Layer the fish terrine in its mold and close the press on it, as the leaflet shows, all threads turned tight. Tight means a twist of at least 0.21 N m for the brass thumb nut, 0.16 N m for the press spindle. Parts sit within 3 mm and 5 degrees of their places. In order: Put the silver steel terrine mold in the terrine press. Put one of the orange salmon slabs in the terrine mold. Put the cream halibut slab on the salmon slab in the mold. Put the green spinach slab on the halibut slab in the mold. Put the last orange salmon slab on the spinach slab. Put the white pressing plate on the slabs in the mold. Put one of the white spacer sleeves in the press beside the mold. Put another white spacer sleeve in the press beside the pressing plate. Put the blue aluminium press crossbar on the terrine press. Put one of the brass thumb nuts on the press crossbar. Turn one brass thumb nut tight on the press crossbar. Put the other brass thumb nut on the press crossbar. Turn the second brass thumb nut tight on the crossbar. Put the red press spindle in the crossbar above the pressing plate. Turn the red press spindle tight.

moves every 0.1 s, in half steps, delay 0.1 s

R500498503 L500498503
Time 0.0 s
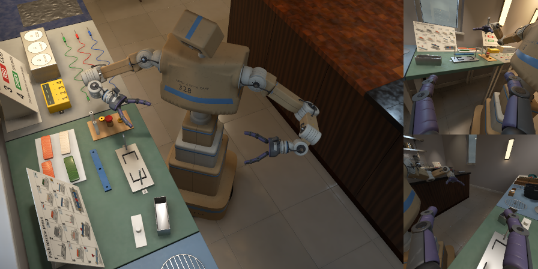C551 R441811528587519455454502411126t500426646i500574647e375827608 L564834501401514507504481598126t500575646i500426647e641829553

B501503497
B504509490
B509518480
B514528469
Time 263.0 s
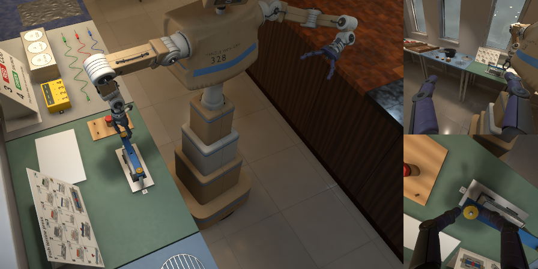C551 R418846527500600500582500443036t500473646i500526647e416724504 L639770568431514429427481566126t500575646i500426647e648767657

R499498502500376500500
R499498502500374500500
R499498502500372500500
R500498503500376500500
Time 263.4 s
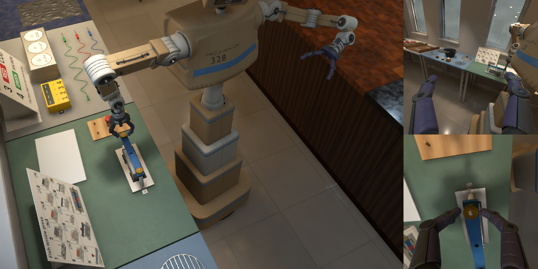C551 R418846527500600500593500537036t500473646i500526647e417725504 L639770568431514429427481566126t500575646i500426647e648767657

R499498502500376500500
R499498502500376500500
R499498502498376499500
R500498503500374500500
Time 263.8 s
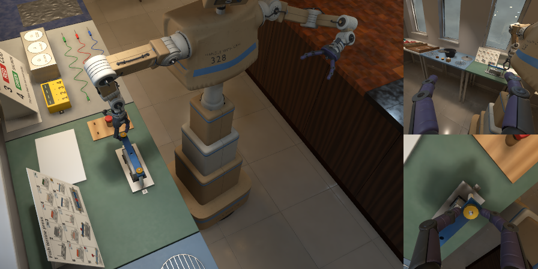C551 R418846527500600500530500595036t500473646i500526647e417725503 L639770568431514429427481566126t500575646i500426647e648767657

R499498502500376500500
R499498502500376500500
R499498502498376499500
R500498503498376499500
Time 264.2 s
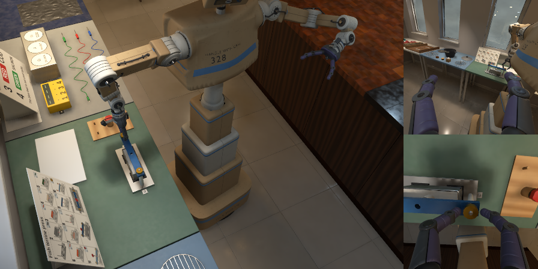C551 R418846527500600500445500583036t500473646i500526647e418725503 L639770568431514429427481566126t500575646i500426647e648767657

R499498502500376500500
R497498503500376500500
R499498502500374500500
R499498502500400500500
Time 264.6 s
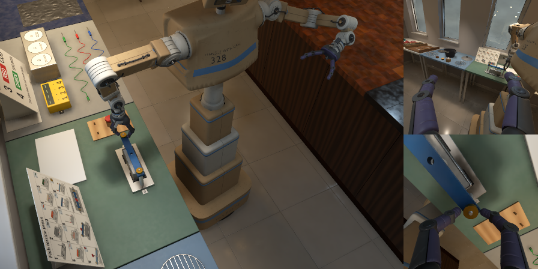C551 R418846527500600500401500510036t500473646i500526647e418726502 L639770568431514429427481566126t500575646i500426647e648767657

R499498502500450500500
R499498502498486499500
hold
R500498503500500500500
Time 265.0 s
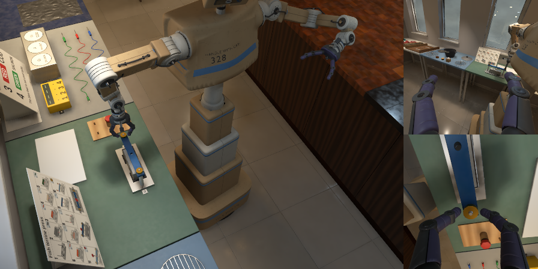C551 R418846527500600500403500477036t500473646i500526647e418726502 L639770568431514429427481566126t500575646i500426647e648767657

hold
R499498502
Rt500505500i500494500
hold
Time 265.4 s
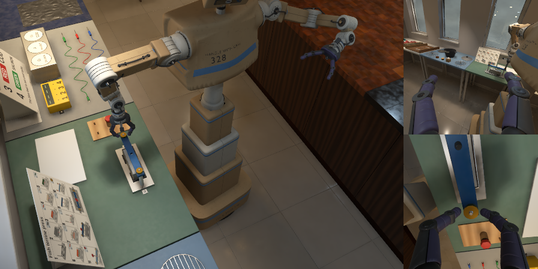C551 R418846527500600500403500477036t500473646i500526647e418726502 L639770568431514429427481566126t500575646i500426647e648767657

Rt500505500i500494500
Rt500505500i500494500
Rt500505500i500497500
Rt500506498i500490497
Rt500516493i500474488
Rt500526487i500461478
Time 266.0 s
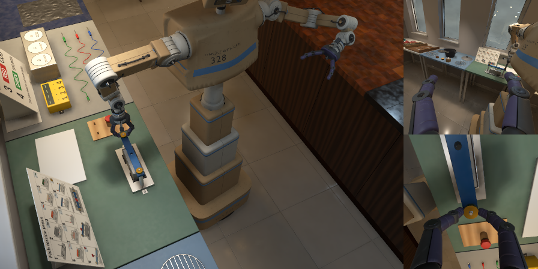C551 R418846527500600500403500477024t500480647i500520647e418726502 L639770568431514429427481566126t500575646i500426647e648767657

Rt500528486i500460476
Rt500528486i500459476
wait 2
R499498502500526500500
R499498502500572500500
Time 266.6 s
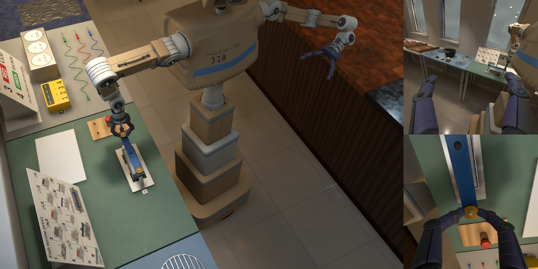C551 R418846527500600500403500477021t500481646i500519646e418726502 L639770568431514429427481566126t500575646i500426647e648767657

R499498502500610500500
R499498502500622500500
R499498502500624500500
R499498502500624500500
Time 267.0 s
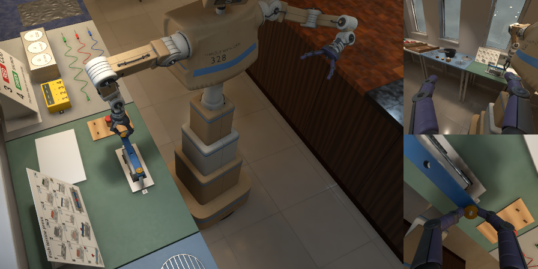C551 R418846527500600500405500530021t500481646i500519646e418726502 L639770568431514429427481566126t500575646i500426647e648767657

R499498502500626500500
R499498502500624500500
R499498502500622500500
R499498502500624500500
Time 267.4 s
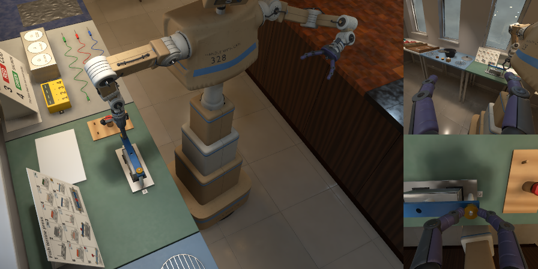C551 R418846527500600500473500596021t500481646i500519646e417725503 L639770568431514429427481566126t500575646i500426647e648767657

R499498502500624500500
R499498502500622500500
R499496502500624500500
R499496502500628500500
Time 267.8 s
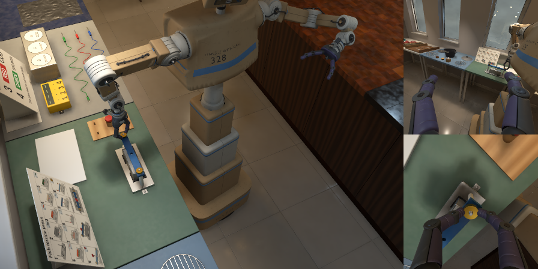C551 R418846527500600500555500583021t500481646i500519646e417725503 L639770568431514429427481566126t500575646i500426647e648767657

R499498502500626500500
R499498502500622500500
R499496502500626500500
R499496502500626500500e495494509
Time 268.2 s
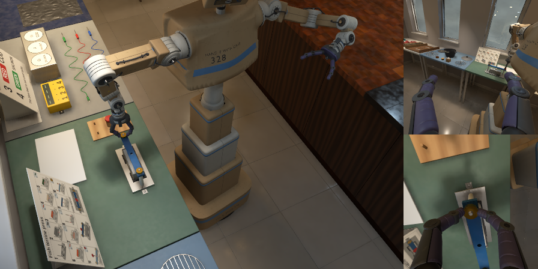C551 R418846527500600500598500521021t500481646i500519646e417725504 L639770568431514429427481566126t500575646i500426647e648767657

R499498502500626500500
R499498502500626500500
R499496502500626500500
R500496503500626500500
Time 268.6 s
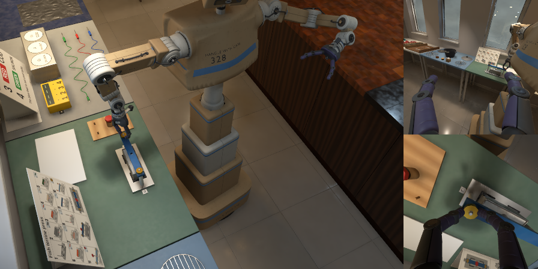C551 R418846527500600500571500430021t500481646i500519646e416724505 L639770568431514429427481566126t500575646i500426647e648767657

R500498503498598499500
R500498503498554499500
R507498504500518497500
hold
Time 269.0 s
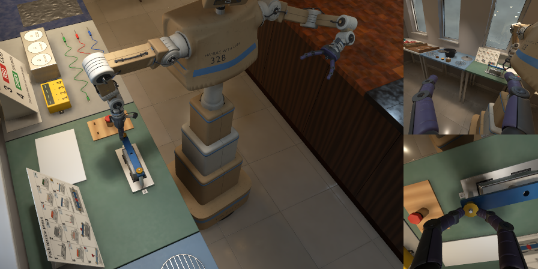C551 R417846526499600500514500401020t500481646i500518646e416724506 L638769568431514429427481566126t500575646i500426647e648767657

hold
hold
R510498503501530498500
R510498503501554498500
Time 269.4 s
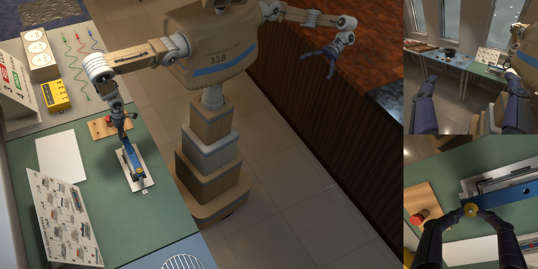C551 R417846526499600500511500401019t500481645i500517646e416724506 L638769568431514429427481566126t500575646i500426647e648767657

R510498503500544497500
hold
Ri500466479
R527496499
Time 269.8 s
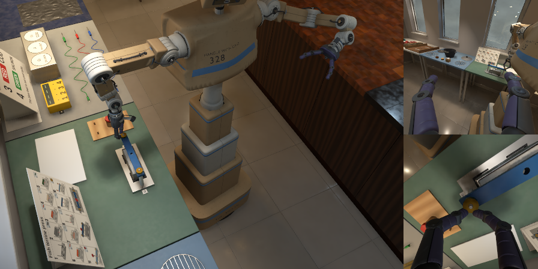C551 R414846527498600500486500401007t500488644i500511644e415724506 L638769568431514429427481566126t500575646i500426647e649767657

R527496499500506497500
R527496499498530496500
R527496499500550494500
R528496498500540494500
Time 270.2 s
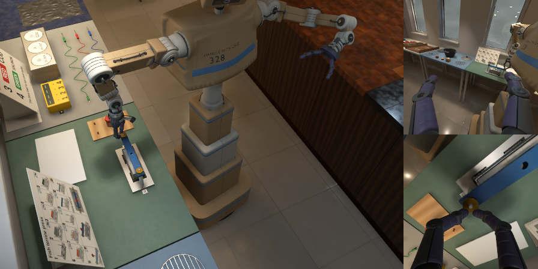C551 R414846528498600500474499404006t500488643i500511644e415724506 L638769568431514429427481566126t500575646i500426647e649766657

R528496495500520494500
Rt500518491i500476485
hold
Rt500515493
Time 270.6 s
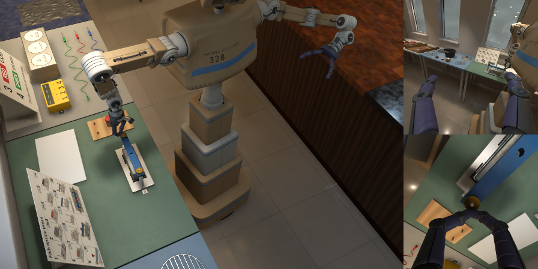C551 R414846529498600501461500408000t500495640i500503641e415724506 L638769569431514429427481566126t500575646i500426647e649766657

Rt500507496i500484490
Rt500491502i500505500
Rt500480504i500521504
Rt500477505i500526505
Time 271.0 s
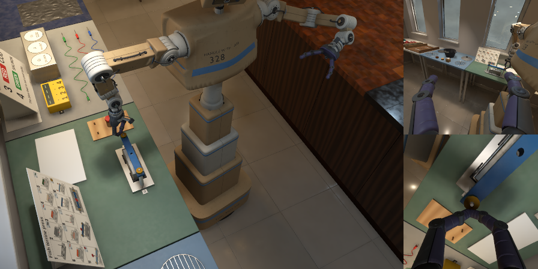C551 R414846529498600502461501408000t500492642i500503641e415723506 L638769568431514429427481566126t500575646i500426647e649766657

Ri500529506
R528500479t500495501i500530506
Ri500528505
Rt500501500i500515502
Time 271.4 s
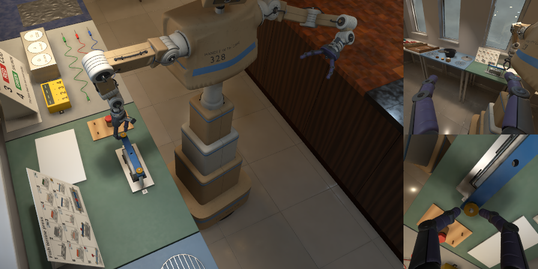C551 R418846527500600500460500408040t500472646i500529646e416723506 L639770568431514428427481566126t500575646i500426647e649766657

Ri500496500
R496498505500492500500i500489500 L495496506
R498498506500456500500
R500498503500416500500
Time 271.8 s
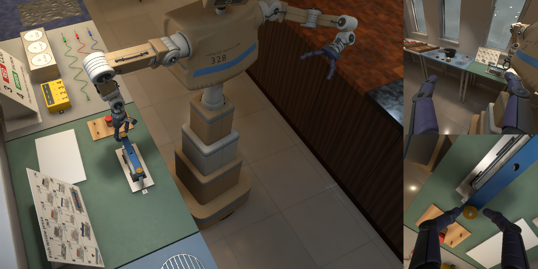C551 R418846527500600500465500406040t500473646i500530647e416724506 L639770568431514429427481566126t500575646i500426647e648767657

R500498500500394500500
R499498502500390500500
R499498502498388499500
R499500502498390499500
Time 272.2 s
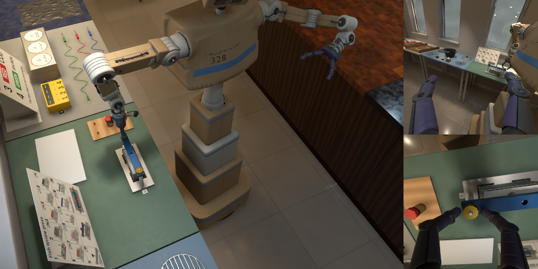C551 R418846527500600500537500407037t500473646i500527647e416724505 L639770568431514429427481566126t500575646i500426647e648767657

R499498502500390500500
R499498502500396500500
R499498502500432500500
R500498503500472500500
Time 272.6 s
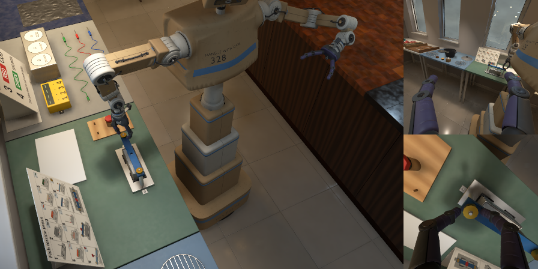C551 R418846527500600500586500450037t500473646i500527647e416724505 L639770568431514429427481566126t500575646i500426647e648767657

R500498503
hold
Rt500505500i500494499
hold
Rt500505500i500494500
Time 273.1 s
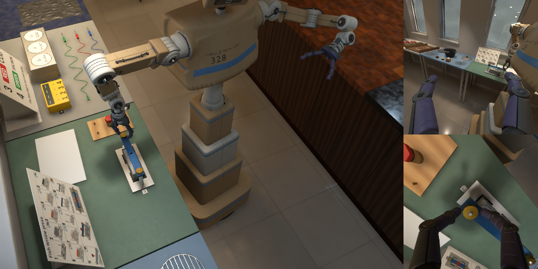C551 R418846527500600500592500461034t500474646i500526647e416724505 L639770568431514429427481566126t500575646i500426647e648767657

Rt500505500i500495500
Rt500501500i500499500
Rt500511496i500485494
Rt500521491i500470486
Rt500529485i500461477
Rt500528486i500462478
Ri500461478
hold
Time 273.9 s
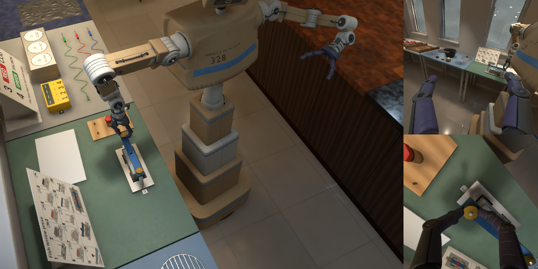C551 R418846527500600500592500461022t500480645i500519646e416725505 L639770568431514429427481566126t500575646i500426647e648767657

hold
R499496502500508500500
R499496502500548500500
R499496502500590500500
R499498502500616500500
